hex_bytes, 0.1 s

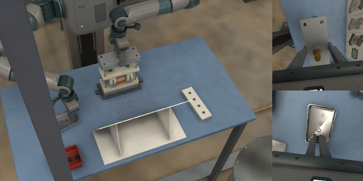R -268 1523 950, 0 100 0, -55 0 83, 12. L -37 1307 1151, 0 100 0, 36 0 -93, 75. Base. Camera 2420, 3 81 59, 100 -3 0

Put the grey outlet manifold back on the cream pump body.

800800800800800800F2C80080084D8008008009CC800800800
